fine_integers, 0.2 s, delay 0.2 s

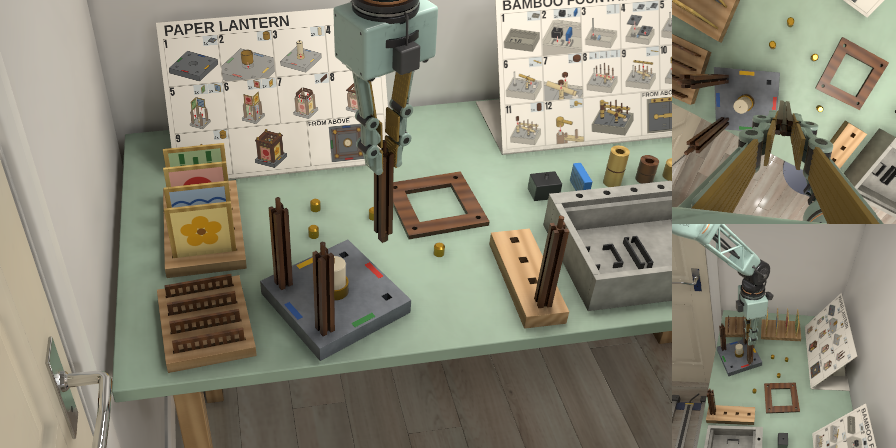R 548 -450 251, -2 1 -100, -92 -38 1, 21. Base. Camera 774 563 1019, -11 -74 -66, -99 16 -1
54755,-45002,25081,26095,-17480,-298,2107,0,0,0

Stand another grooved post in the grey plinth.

60431,-47111,22685,26572,-16809,3,22,-6,3,1
